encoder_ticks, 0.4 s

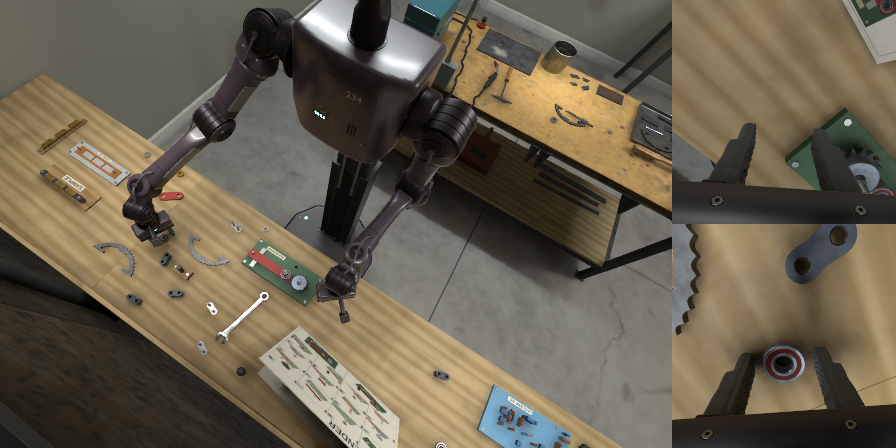R joints 26 21 5 34 -33 -59 -53, 505 -419 813, 0 0 -100, 93 -38 0, 51. L joints -14 1 -6 102 8 -88 38, 376 198 906, 0 0 -100, 64 -76 0, 47. Torso joints 942. Base. Camera 632 231 1967, -41 -14 -90, -53 84 11
2346,2286,2108,2439,1674,1372,1442,51,1888,2061,1975,3213,2142,1043,2484,47,942,0,0,2048

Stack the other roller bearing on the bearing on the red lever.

2346,2286,2109,2439,1673,1372,1442,28,1888,2061,1976,3213,2141,1043,2484,47,942,0,0,2048
